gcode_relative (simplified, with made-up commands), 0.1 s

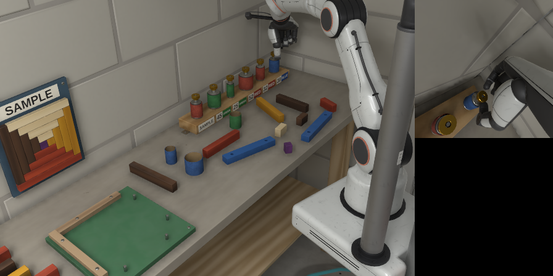R 775 -290 95, -2 -1 -100, 68 -73 -1, 19, tips 17 37 155, 25 92 156, 9 61 105, -14 57 93, -30 56 84. Base. Camera -517 894 832, 71 -46 -54, -57 -82 -5

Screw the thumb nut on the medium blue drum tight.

G91 G1 X6.5 Y-0.2 Z1.3 A0.0 B0.0 C0.0 S14.1
M100 (thumb) 1.0 0.4 -0.6
